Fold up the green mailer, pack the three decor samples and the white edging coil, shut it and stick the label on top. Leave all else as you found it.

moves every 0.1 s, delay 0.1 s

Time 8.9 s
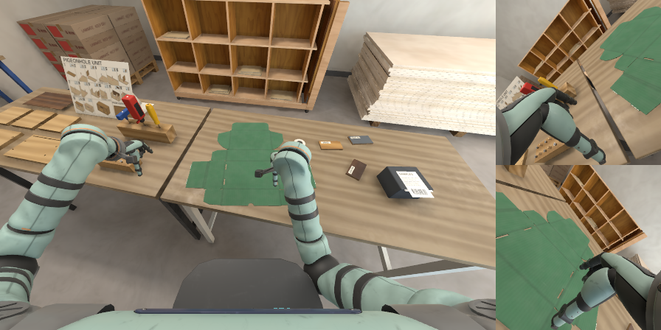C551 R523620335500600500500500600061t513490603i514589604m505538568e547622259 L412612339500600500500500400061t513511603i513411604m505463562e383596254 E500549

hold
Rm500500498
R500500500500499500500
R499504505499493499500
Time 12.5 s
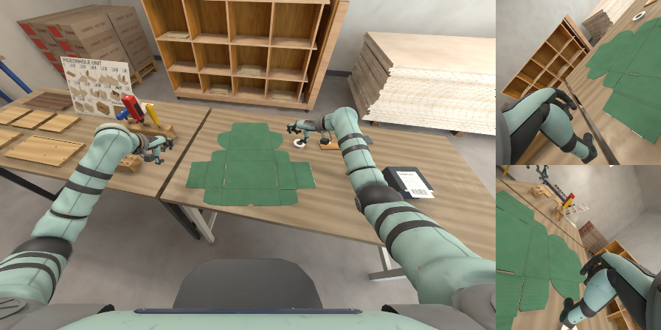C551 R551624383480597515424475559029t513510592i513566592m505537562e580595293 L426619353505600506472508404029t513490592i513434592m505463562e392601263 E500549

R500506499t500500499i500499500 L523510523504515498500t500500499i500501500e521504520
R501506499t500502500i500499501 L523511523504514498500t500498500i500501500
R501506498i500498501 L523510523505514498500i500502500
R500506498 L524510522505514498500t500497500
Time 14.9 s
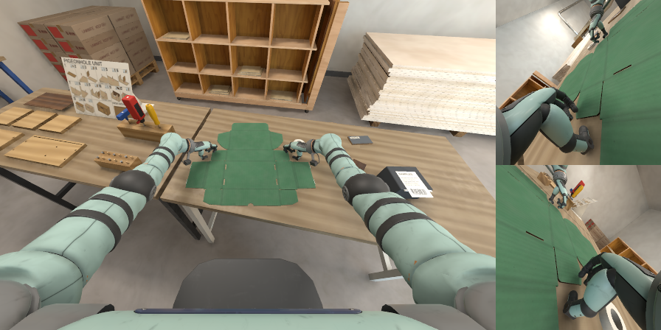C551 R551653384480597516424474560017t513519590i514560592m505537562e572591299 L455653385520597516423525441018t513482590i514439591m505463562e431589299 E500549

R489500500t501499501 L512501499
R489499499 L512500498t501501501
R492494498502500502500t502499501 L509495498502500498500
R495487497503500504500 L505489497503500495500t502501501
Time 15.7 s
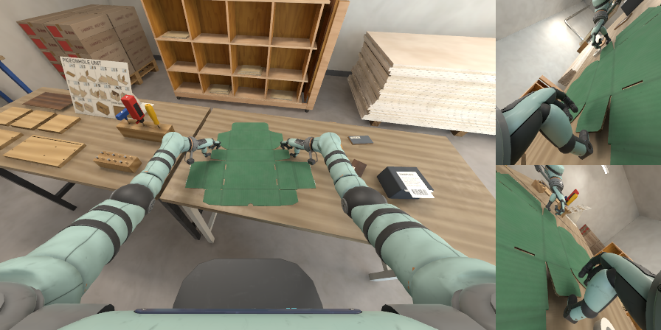C551 R545644384471593523426463557021t510515592i514560592m505537562e573599291 L461645384529593523427537443022t509486592i514439591m505463562e428598292 E500549

R477481498507500510500t507504498 L523481497507500490500t508495499
R474486499507500510500t507503500 L527486498507500490500t510495499
R471492499506500509500t507502500 L530492498506500491500t509497501
R471499499504501506500t506500501 L531500499504500494500t508500502
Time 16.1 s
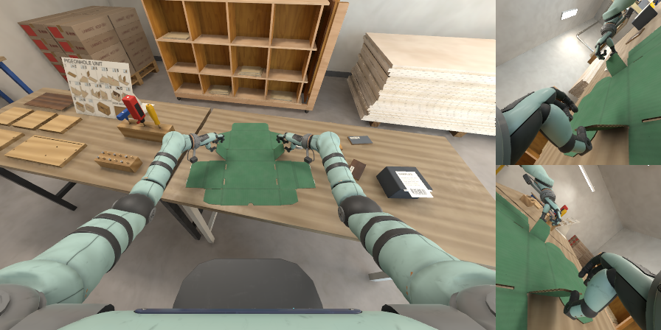C551 R536635385459585532432448552014t514522587i514560592m505537562e569604289 L470636385541585532432552448013t513477587i514439591m505463562e431603289 E500549

R472505499t503498503 L530506499t505503503
R473509498500500500500t500498503 L528509498500500500500t502502502
R473512497498500497500t499498502 L526512497498500503500t500503501
R475515498497500495500t498497501 L524515497497500504500
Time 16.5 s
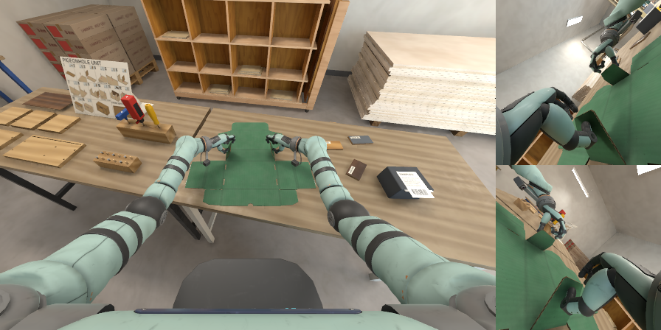C551 R523639384457584533434446552016t518520590i514560592m505537562e562604288 L483640384543584533434554449016t519480591i514439591m505463562e438603289 E500549

R479519499496500495500t498498501 L521518499496499504500t499503500
R483520499497500496500t498498501 L517520499497499504500t498502500
R490512499498500498500t498499500 L509513499498500503500t497501500
R497503499499500499500t498500500 Lt496500500
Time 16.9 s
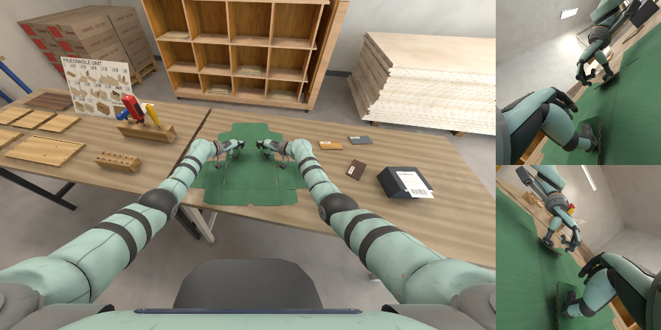C551 R515648384462588529431452554019t515517591i514560592m505537562e557600292 L491648384538588529431548446019t518483591i514439591m505463562e445598293 E500549

R500500499 Lt496500500
R503497500t499500500 L498498499t496500500
R515481500502500503500t500500499 L485483500503500497500
R528463499504500505500 L472464499505500495500
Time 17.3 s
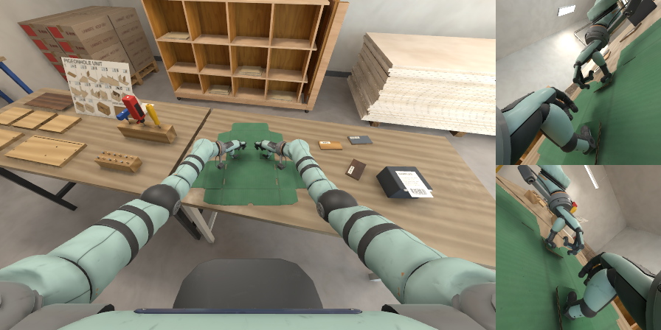C551 R515648385463588529430453554019t513517591i514560592m505537562e557600293 L491648385537589528430546445019t515483591i514439591m505463562e445598294 E500549

R533455496t500501499e530509490 L467455496t499499500
R534457493500500500500e535501495 L465456493500501500500t500499500
R537472487498499497500 L461471487498501502500t501499500
R541488481497499496500 L459488481497501504500
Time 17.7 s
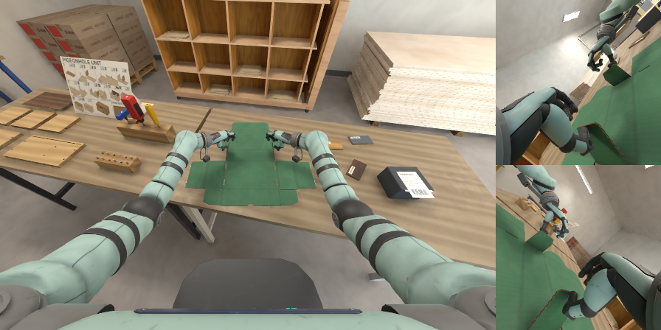C551 R530630383461587531432450553018t513518590i514560592m505537562e573605286 L476630383539587531431550447018t513482591i514439591m505463562e428604287 E500549

R543500476496498496500 L456500477496502505500t501500500
R545507473496498495500 L454507473496502505500
R545509471496498495500 L454509471496502505500
R545509470496498495500 L454509470496502505500
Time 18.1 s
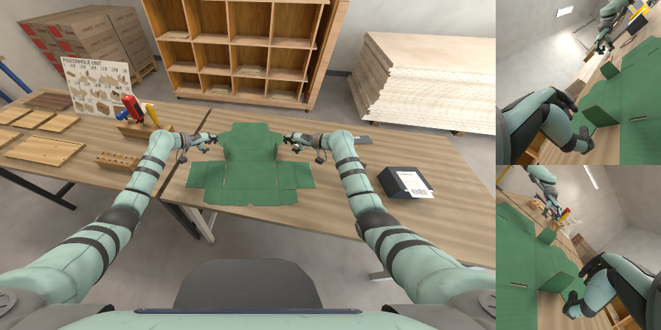C551 R547631374466591526428458554018t513518590i514560592m505537562e583607279 L459631374534591526427542446018t513482591i514439591m505463562e417606280 E500549

R546510471496498495500 L455509471496502505500
R543512473496498495500 L457512473495502505500
R532523480495499494500 L467523480495501506500
R520532488495499493500 L479532488495501507500
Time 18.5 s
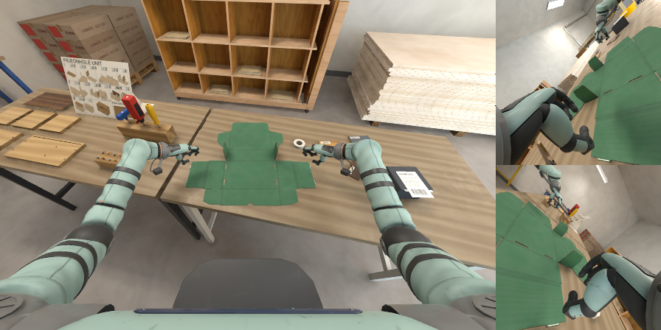C551 R567636362473594520423466555018t513518590i514560592m505537562e595608270 L439637362527594519423533445018t514482591i514439591m505463562e405607271 E500549

R510523495 L490523495
hold
R500499499499500499500
hold
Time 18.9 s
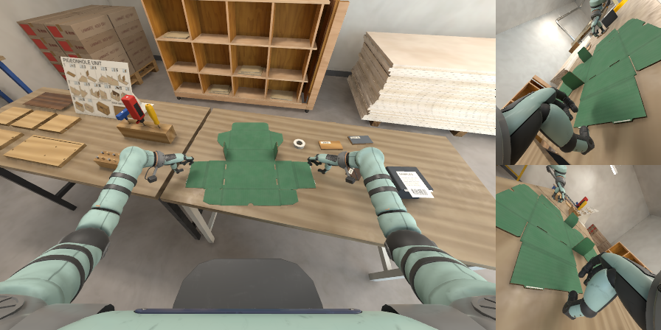C551 R573646358478596515421473555018t513518590i514560592m505537562e596608269 L433646359522597515421526445018t514482591i514439591m505463562e404607269 E500549

L500498498
hold
hold
R499499500
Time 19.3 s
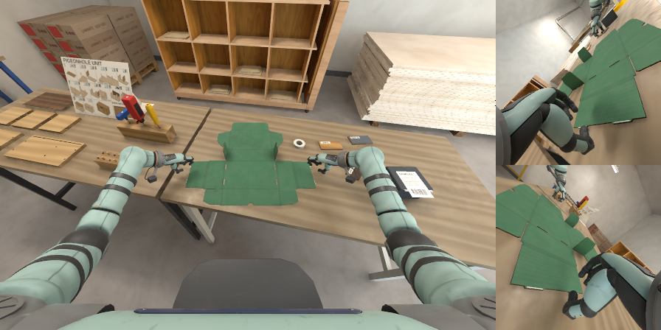C551 R573646358479597515421475555018t513518590i514560592m505537562e596608269 L433646359521597515421526445018t514482591i514439591m505463562e404607269 E500549

L500497499
hold
R500498499
hold
hold
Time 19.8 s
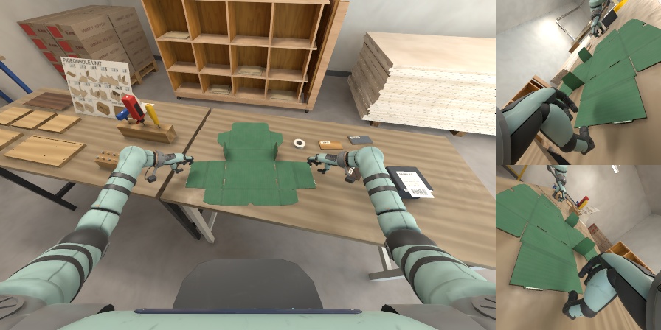C551 R573646359479597515421475555018t513518590i514560592m505537562e596608269 L433646359521597515421526445018t514482591i514439591m505463562e404607269 E500549

R499506500 L502506499
R498513500 L503513500
R498515500 L502515500
R498513499 L502513500
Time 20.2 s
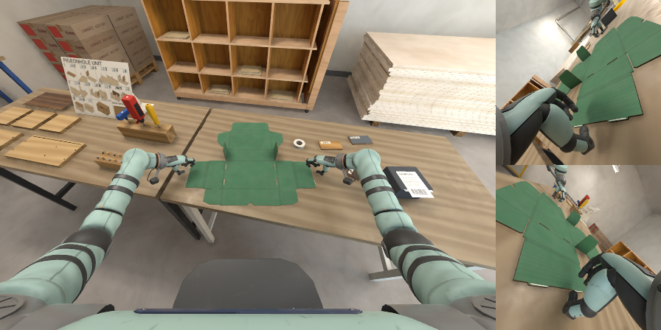C551 R572651359479597514421474555018t513518590i514560592m505537562e594609270 L434651359522597515421526445018t514482591i514439591m505463562e406608270 E500549

R495507499 L505507499
R492502499 L508501499
R490500499t501500501 L509500499
R491499499500501501500 L509499499
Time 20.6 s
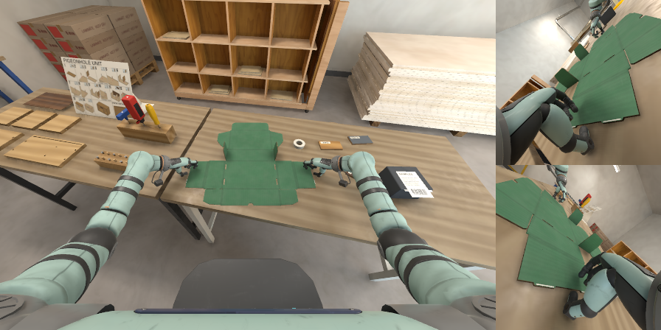C551 R570653359479597515421475555018t513518590i514560592m505537562e593609271 L436653359521597515421526445018t513482590i514439591m505463562e408609270 E500549

R494494499501501502500 L506494499501500498500t501500500
R495488499503500504500t502500500 L505488499502500496500
R494482499504500506500t503501499 L506483499504500495500t503498499
R492479498505500507500t504502499 L508479498505500493500t504497499
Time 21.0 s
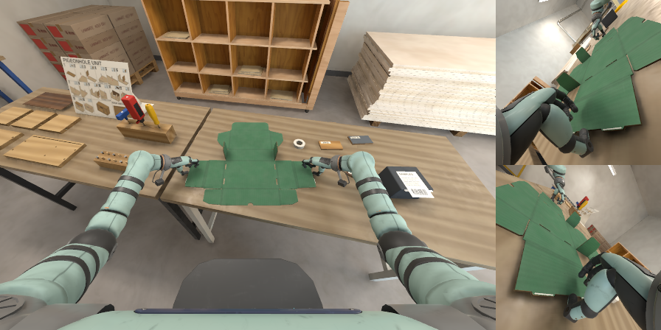C551 R568649359476596517422470555020t511516592i514560592m505537562e593610269 L438650359524596517421529445020t511484592i514439591m505463562e408609269 E500549

R489478498506500508500t506504498 L512477498505500491500t505496498
R485477499506500509500 L515477498506500491500t506496498
R480479499506500510500t508505498e489509495 L520479499507500490500t507495498
R477482499506500510500 L524483499506499490500t508496499
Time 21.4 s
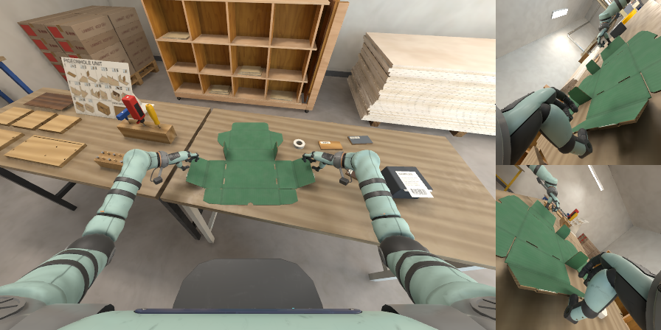C551 R562638360464589526427455551019t511517589i514560592m505537562e592612267 L444638360537589526426545450018t511482589i514439591m505463562e408611267 E500549

R473486499506500510500t508504500 L526487498506499490500t507497501
R475492497506500508500 L524492497505501492500t507499502
R493508490501496501500t505499502 L507507490500504500500
R512524483495493493500t503497503 L489523483495507507500t503503503
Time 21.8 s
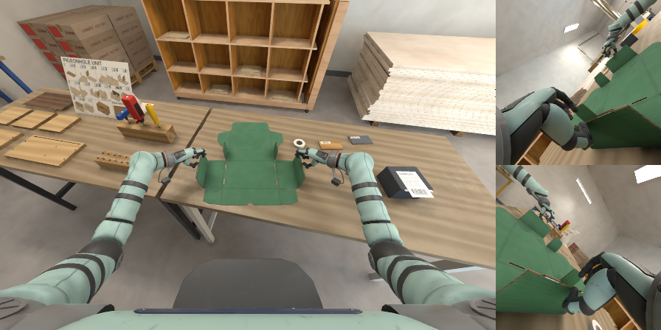C551 R555636357456585530429447546014t518522589i514560592m505537562e588615264 L451636357544585529429553453015t518479589i514439591m505463562e411614264 E500549

R521530487493494489500t501497502 L480531486493506511500t501503502
R521531493493497488500t499498501 L478532493493503512500t499502501
R513519497495499493500 L486519498496501507500
Rt496499500 L495505499t496501500
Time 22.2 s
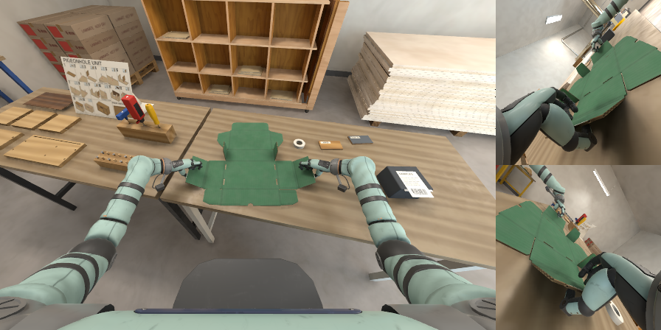C551 R563648354467592519420461546017t518519591i514560592m505537562e592613265 L443648354533592519420538454017t518481591i514439591m505463562e408612265 E500549

R501499499500500499500 L500499499500500501500
Rt497500500
hold
Rt499500500 L498498498t499503500i500497500
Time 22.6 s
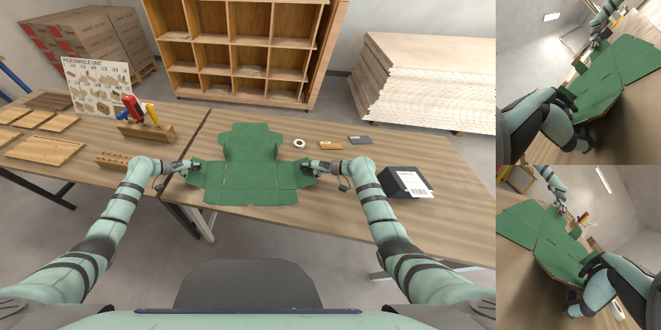C551 R563649354468593519420463546018t514518591i514560592m505537562e592613265 L443649354532593519420537454018t514482591i514439591m505463562e408612265 E500549

R499498499 L487494494t498508500i499492500
R498496499 L479490487t499512504i499488504
R497493499 L489483474t499510504
R497490498 L508477466500498499500
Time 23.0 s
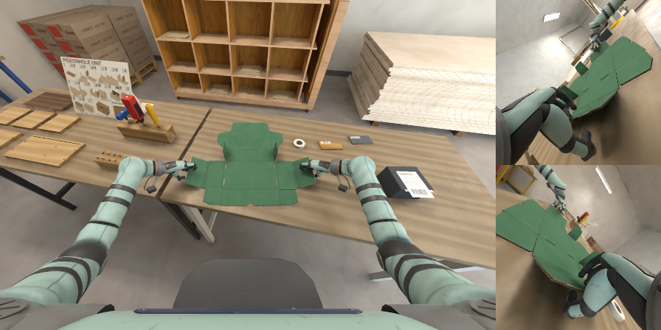C551 R563648353468593519420463546018t514518591i514560592m505537562e592613264 L438646349532593519420537454031t513491593i513430594m505463562e404611262 E500549

R498489498 L528482469501495498500i500498501e501512468
R498489498 L543490476502493497500e515517474
R499488500 L551493480502492497500e523518478
R499488500 L553494481502492497500e529519479
